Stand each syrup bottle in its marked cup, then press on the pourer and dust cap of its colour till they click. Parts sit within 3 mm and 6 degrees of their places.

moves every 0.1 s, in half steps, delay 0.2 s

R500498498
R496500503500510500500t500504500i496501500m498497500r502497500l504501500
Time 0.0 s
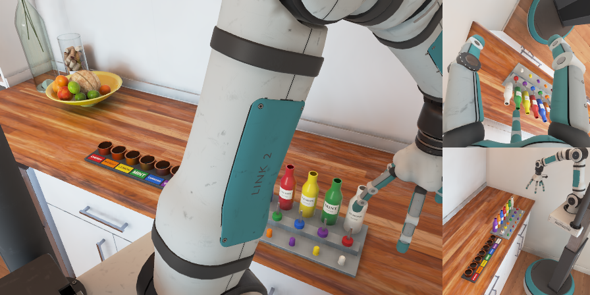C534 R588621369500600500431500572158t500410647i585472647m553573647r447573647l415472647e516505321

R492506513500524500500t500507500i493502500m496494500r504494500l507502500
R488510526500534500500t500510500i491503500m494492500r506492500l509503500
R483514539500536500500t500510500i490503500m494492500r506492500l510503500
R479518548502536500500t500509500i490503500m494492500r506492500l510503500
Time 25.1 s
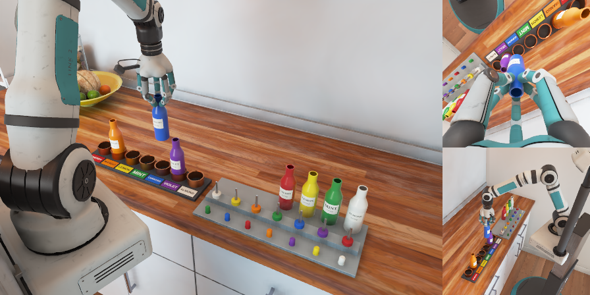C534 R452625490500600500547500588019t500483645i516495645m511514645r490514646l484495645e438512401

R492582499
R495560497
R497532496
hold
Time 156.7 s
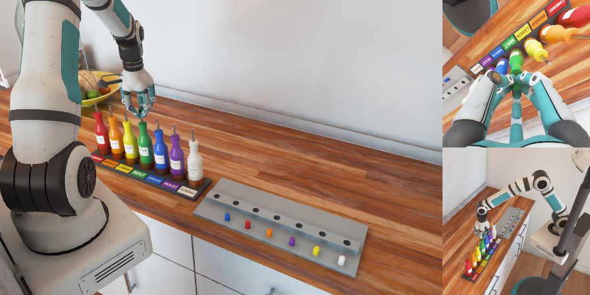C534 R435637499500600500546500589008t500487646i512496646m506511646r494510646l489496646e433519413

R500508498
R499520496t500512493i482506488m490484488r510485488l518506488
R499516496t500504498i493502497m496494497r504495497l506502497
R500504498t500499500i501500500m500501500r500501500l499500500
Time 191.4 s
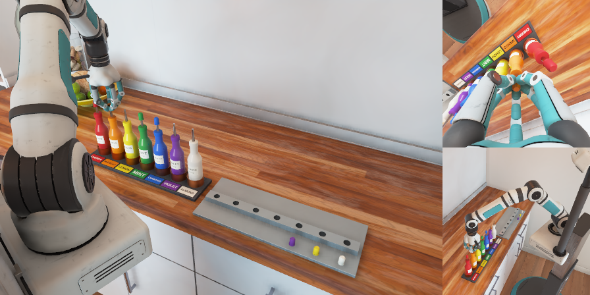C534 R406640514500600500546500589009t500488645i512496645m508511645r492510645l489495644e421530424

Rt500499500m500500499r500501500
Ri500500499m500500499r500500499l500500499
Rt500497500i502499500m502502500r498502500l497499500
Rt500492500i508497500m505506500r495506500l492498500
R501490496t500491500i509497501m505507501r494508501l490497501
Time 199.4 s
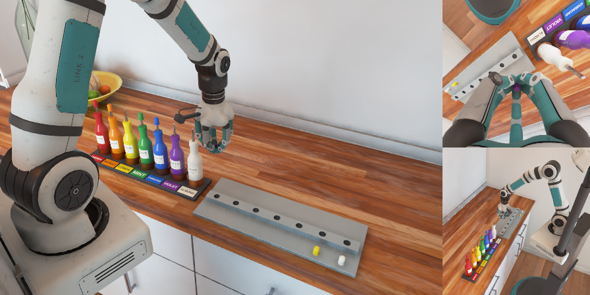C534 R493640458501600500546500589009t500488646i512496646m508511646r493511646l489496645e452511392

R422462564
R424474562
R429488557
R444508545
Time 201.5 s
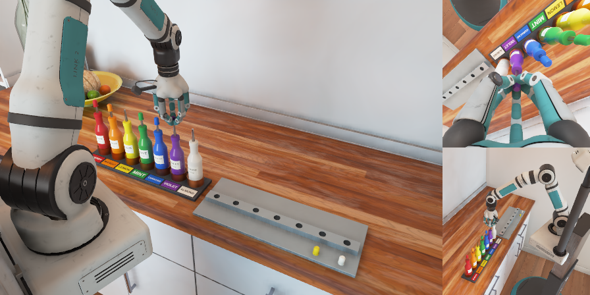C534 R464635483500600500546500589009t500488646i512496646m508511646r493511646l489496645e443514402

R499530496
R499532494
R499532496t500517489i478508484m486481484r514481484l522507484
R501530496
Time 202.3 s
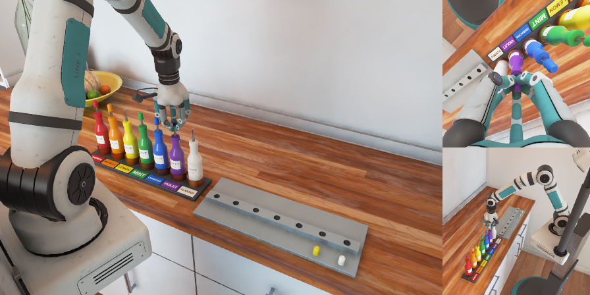C534 R463640483500600501546499589009t500489646i512496645m507512645r493511645l490496645e443515405

R501476496
R499482496
hold
hold
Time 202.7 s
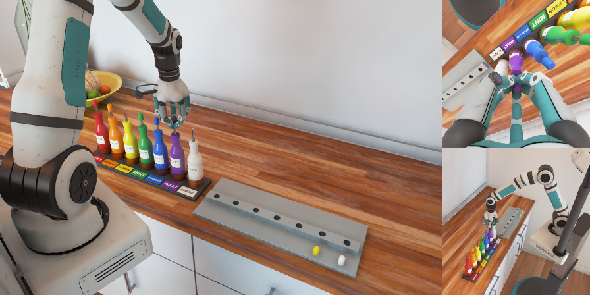C534 R464638483500600500546500589009t500489646i512497645m507512645r493511645l490496645e443514403

hold
R499510496
R499520496t500513493i482505489m490484489r511485489l516506489
R499514496t500504498i494502497m496494497r504495497l506502497
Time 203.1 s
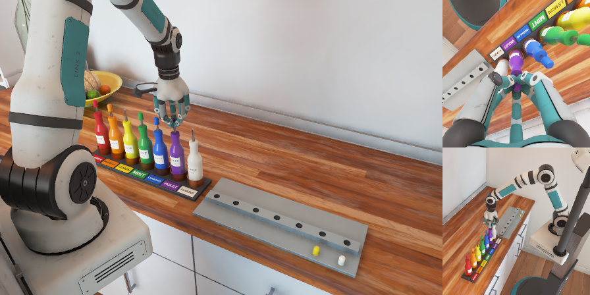C534 R464637483500600500546500589009t500489646i512497645m507512645r493511645l490496645e443514403

R502504498t500500499i501500500m500501500r500501500l499500500
Rt500499500
R499500496m500500499r500500499l500500499
Rt500499499i501500499m500500499r500500499l500500499
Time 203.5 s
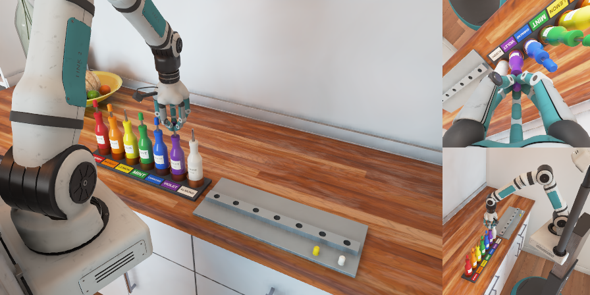C534 R464640483500600500546500589011t500487646i513496646m508513646r492512646l489496646e443515405

Rt500497499i503499499m502502499r499502499l498499499
Rt500492500i507497500m505506500r496506500l493498500
R499488496t500490501i509497501m506507501r494507501l490497501
R499464496t500493501i506498501m504505501r495505501l492498501
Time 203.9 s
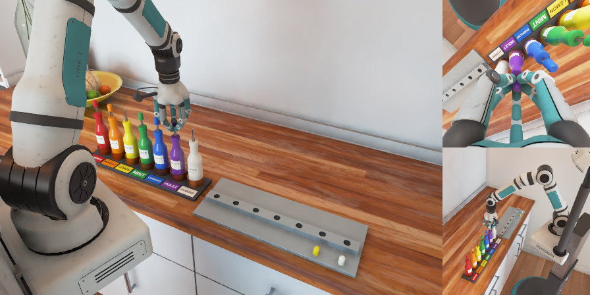C534 R464640483500600500546500589016t500485645i515496645m509514645r491513645l487495645e443515405

R503442493i503499501m502501501
R512432486l498500501
R527440478
R545468463
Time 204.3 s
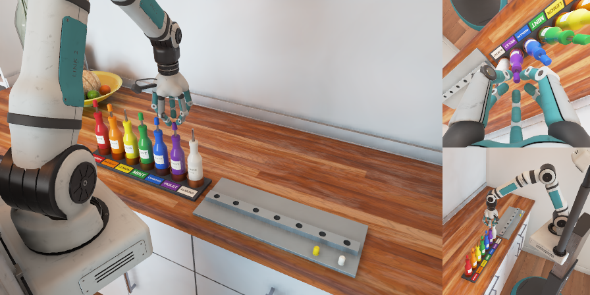C534 R464632483500600500546500589031t500476646i522493646m514520646r486519646l478493646e442513401

R560500451
R570524441
R578536436
R579540432
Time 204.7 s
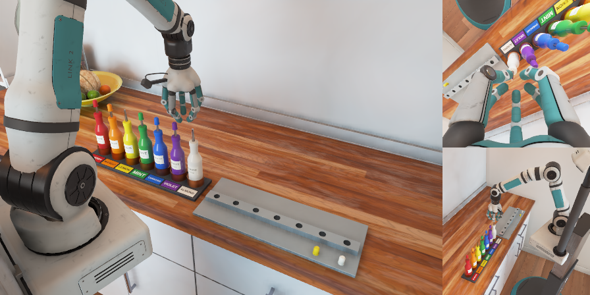C534 R475627474500600500546500589031t500476646i522493646m514519647r486519646l477493646e444510394

R579540432
R577540434
R577540434
R577542434
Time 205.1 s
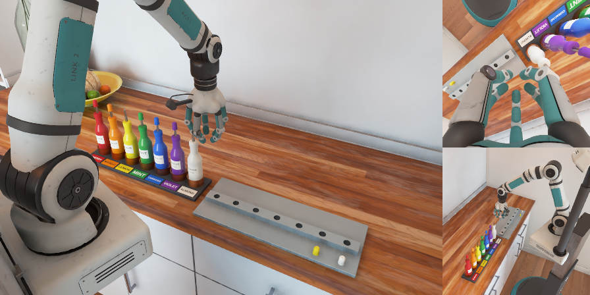C534 R492636460499600500546500589031t500476646i522493646m514519647r486519646l477493646e450510392

R579540434
R579540434
R579540434
R577540434
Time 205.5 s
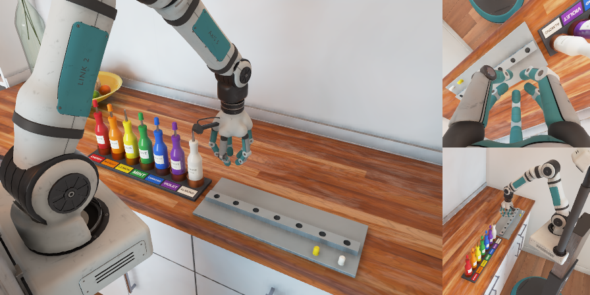C534 R509646446499600500546500589031t500476646i522493646m514519647r486519646l477493646e459512391

R577540434
R577540434
R577540434
R579540434
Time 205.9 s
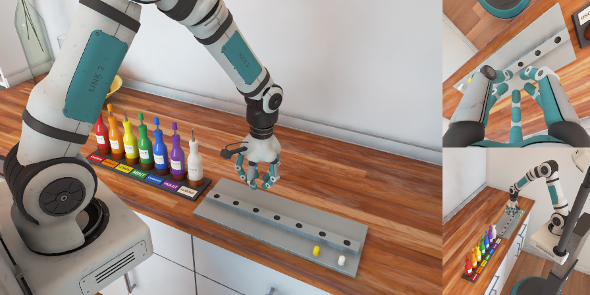C534 R527655432499600500546500589031t500476646i522493646m514519647r486519646l477493646e470517390

R579540434
R577540434
R576540436
R574544439
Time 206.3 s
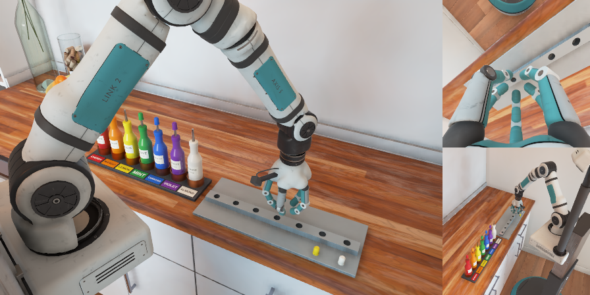C534 R544664417499600500546500589031t500476646i522493646m514519647r486519646l477493646e483524387

R567546444
R550544456
R530534471
R512516488
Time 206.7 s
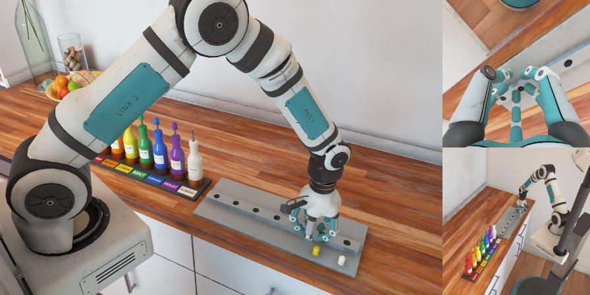C534 R560675405499600500546500589031t500476646i522493646m514519647r486519646l477493646e495534383

hold
hold
hold
hold
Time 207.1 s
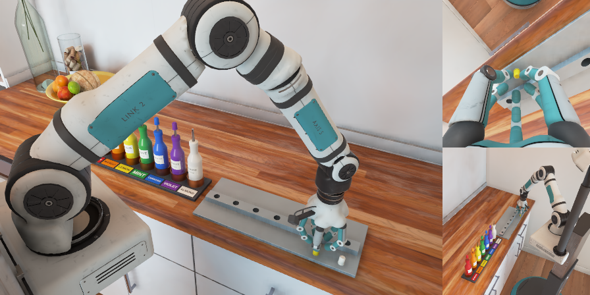C534 R563678402500600500546500589031t500476646i522493646m514519647r486519646l477493646e499538382

hold
R498498500
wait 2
R498512498
R498528498t500501500i499500500m499499500r501499500l501500500
R498534498t500505500i495501500m497496500r503496500l505501500
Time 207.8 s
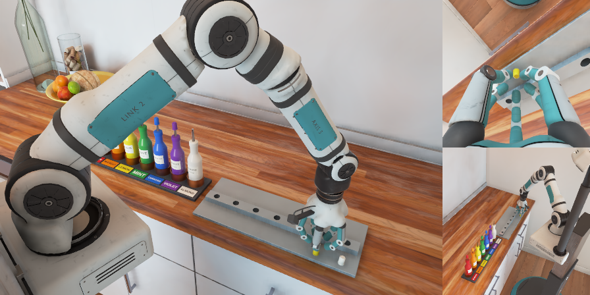C534 R562678403500600500546500589031t500476646i522493646m514519647r486519646l477493646e499538382

R498532500t500508500i492502500m495493500r505494500l508502500
R498526500t500511500i490503500m493491500r506492500l510503500
R498516498t500502499i497501498m498497498r502498499l503501498
R498508498t500508496i489504494m493490494r507490494l511504494
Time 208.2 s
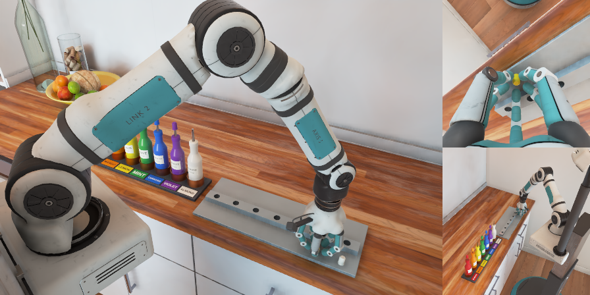C534 R562685403500600500546500589023t500481647i519494647m512516647r488516647l481494647e502542383

R498502498t500499500i498501500m500499500r501498500l502501500
Ri501500501m500500501r500501501l499500501
Rt500506497i492503496m495493495r505493496l508503496
R498496498t500513492i483506488m488484487r511485488l517506488
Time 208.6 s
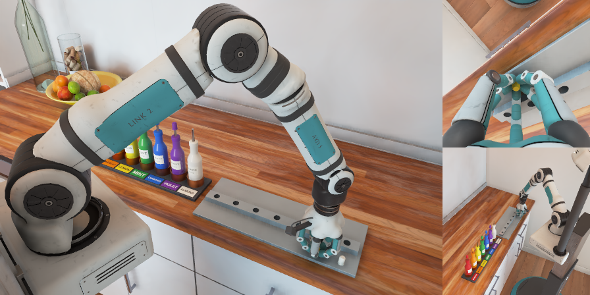C534 R562688403500600500546500589012t500486646i513496645m508511646r492511645l487496645e503544383

R496474501t500516489i479507484m486481483r513481484l521507484
R492446503t500515490i480507485m487482485
R474430516i481507487m488483486
R454426529t500514492m489483486
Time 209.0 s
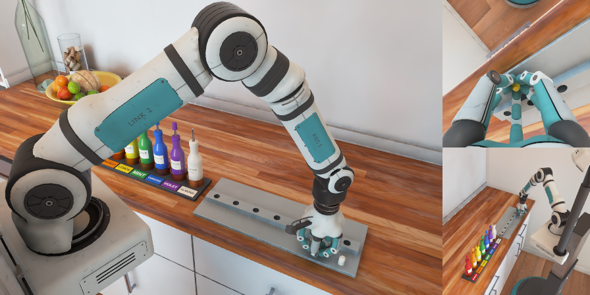C534 R562685403500600500546500589009t500487645i511496644m507510645r493511645l488496645e502542383

R436438544r511482486l520506486
R421452556
R414460561
R414462561
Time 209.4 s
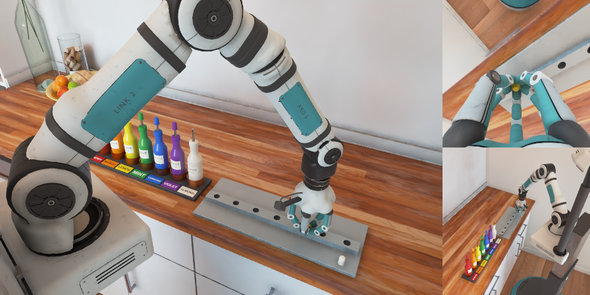C534 R553671409500600500546500589009t500487645i511496644m507510645r493511645l488496644e492530384

R414462559
R414462559
R414462559
R416462559
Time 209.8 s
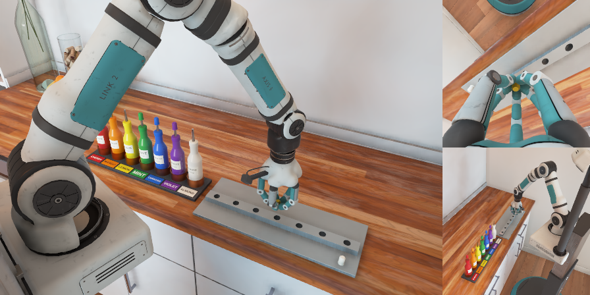C534 R535662423501600500546500589009t500487645i511496644m507510644r493511645l488496644e479521389

R416462559
R416462559
R416462559
R415462557
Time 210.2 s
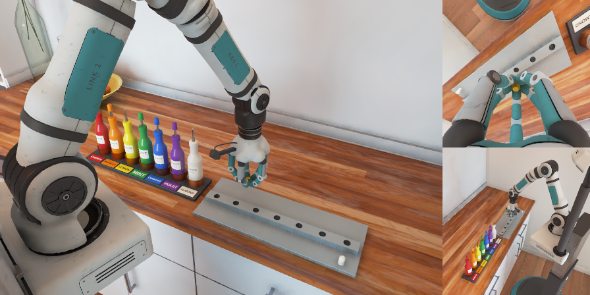C534 R516654437501600500546500589009t500487645i511496644m507510644r493511645l488496644e466515391

R416460559t500514491m490483487r510482486l520507486
R416462559
R416462559
R416462559
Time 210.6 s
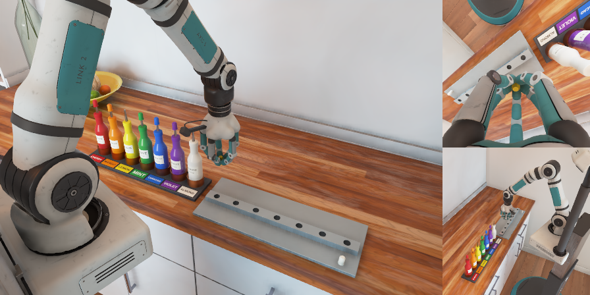C534 R497646451501600500546500589009t500487645i511496644m507510644r493511645l488496644e455511392

R415462557
R415462557
R416462559
R416466559
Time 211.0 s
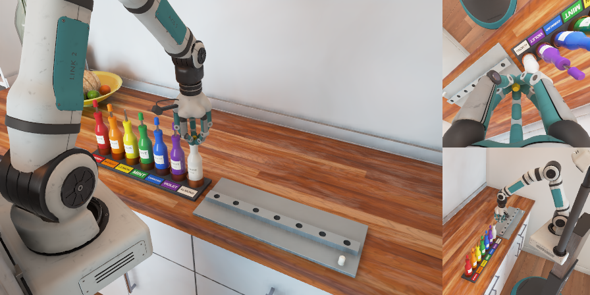C534 R478638464501600500546500589009t500487645i511496644m507510645r493511645l488496644e446510393

R414474559
R412480561
R410486562r509481486
R410490562
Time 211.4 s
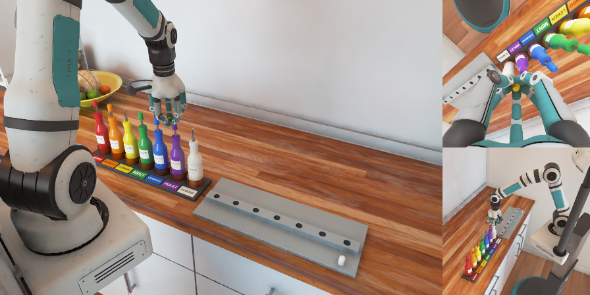C534 R459631478501600500546500589009t500487645i511496644m507510645r493511645l488496644e440510396

R410492562
R412492561
R415496557
R421502552
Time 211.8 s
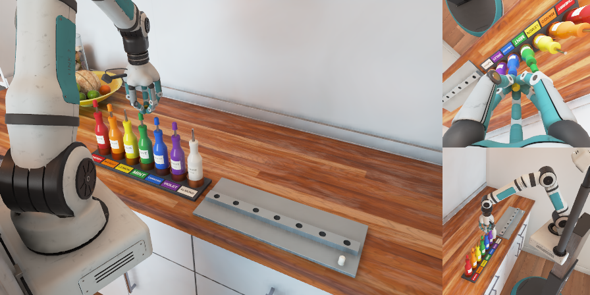C534 R439629493501600500546500589009t500487645i511496644m507510644r493510645l488496644e434514405

R437516541i482508486m491483487
R457524526
R479518511
hold
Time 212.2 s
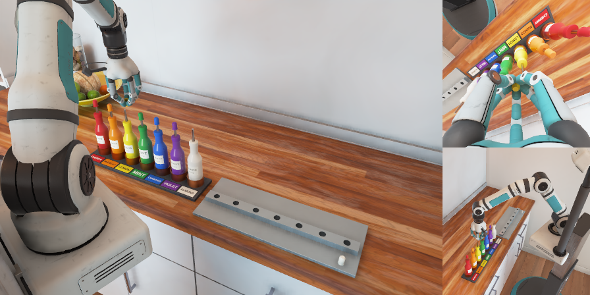C534 R423630505500600500546500589009t500487645i511496644m507510644r493510645l488496644e428521414

hold
hold
hold
hold
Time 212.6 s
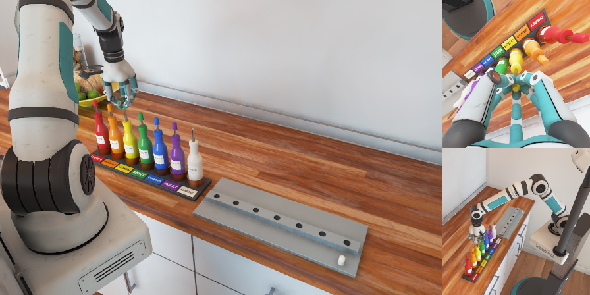C534 R420633507500600500546500589009t500487645i511496644m507510644r493510645l488496644e427523417

hold
R501496496
hold
R501498496
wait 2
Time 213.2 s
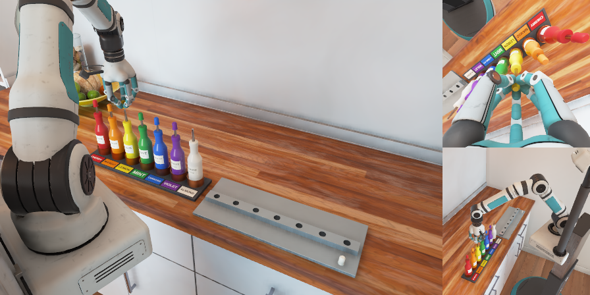C534 R420633507500600500546500589009t500487645i511496644m507510644r493510645l488496644e427522416

R499502496
R499508496t500515490i482508487m491483488r508481486
R500518498
R502526498
R501530496
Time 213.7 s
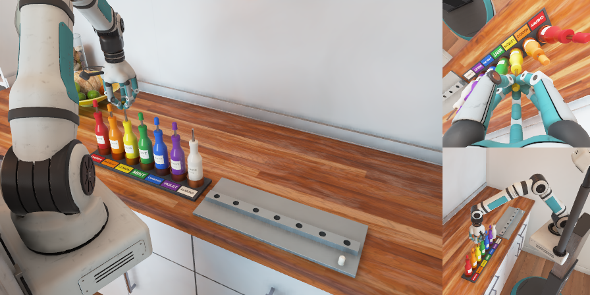C534 R420634507500600500546500589009t500487645i511496644m507510645r493510645l488496644e427523417

R499530496
R499530496
R501534494
R501532496t500514492i481506487m488483486r512483487
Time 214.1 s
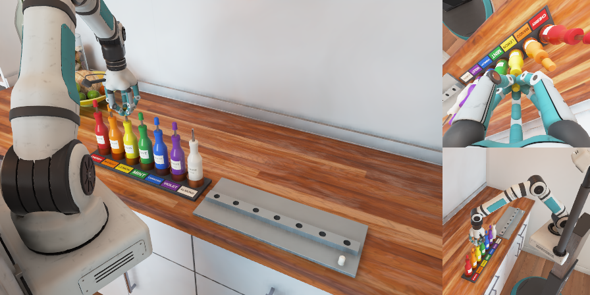C534 R420640507500600500546500589009t500487645i511496644m507510645r493510644l488496644e427525419

R501530496
R501518496
R503502493
R503488495
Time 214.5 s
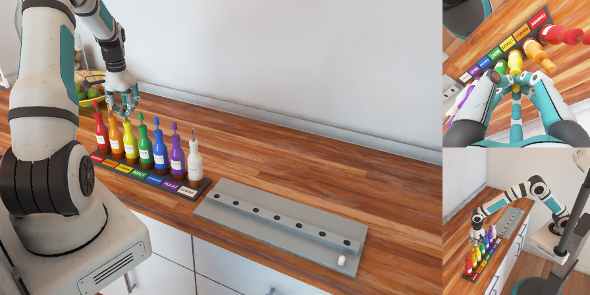C534 R420640507500600501546499589008t500487644i510496644m506510644r493511644l488496644e427525420

R503478495
R501476496
R501482494
hold
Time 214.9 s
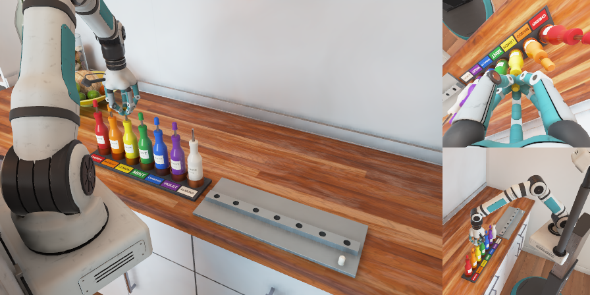C534 R420639507500600500546500589009t500487645i511496644m506510644r493511645l487496645e427525419

R500494498
hold
hold
R499508496
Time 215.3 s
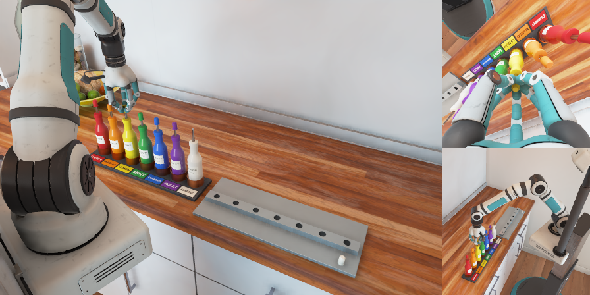C534 R420637507500600500546500589009t500487645i511495644m506510644r493511645l487496645e427524418

R499520496t500511494i486506491m491487490r509486490l516505490
R499518496t500504498i495502497m497495497r503495497l506502497
Rt500499500i501500500m500501500r500501500l499500500
hold
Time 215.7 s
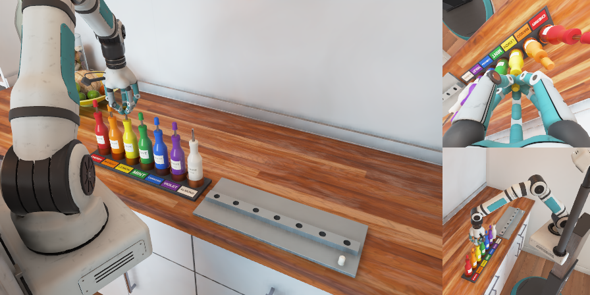C534 R420639507500600500546500589009t500487645i511495644m506510644r493511645l487496645e427525419

Rm500500499r499500500
Rt500499499i500500499m500500499r499500499l499500499
Rt500497500i502499500m501502500r498502500l497499500
Rt500492500i507498500m505506500r496506500l493497500
R499494496t500492501i510497501m506507501r495506501l492497501
